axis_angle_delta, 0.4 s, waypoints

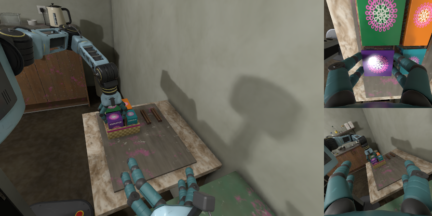R 503 -162 1055, -10 98 -16, 93 4 -36, 112, tips 19 -66 131, 19 66 131, -19 66 131, -19 -66 131. L 356 272 865, 5 2 -100, 96 29 6, 61, tips 19 38 131, 19 -39 131, -19 -39 131, -19 39 131. Base. Camera 452 -352 1360, 16 80 -57, 99 -13 10

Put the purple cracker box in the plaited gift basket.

right position: 0.0 0.0 0.0; rotation: 0.39 -0.92 0.07 0.1
left position: 0.0 0.0 0.0; rotation: -0.01 -0.85 0.53 0.1; gripper: 7.1; thumb: 0.0 0.5 0.0; index: 0.0 -0.5 0.0; middle: 0.0 -0.5 0.0; ring: 0.0 0.5 0.0
base: 0.0 0.0 0.0
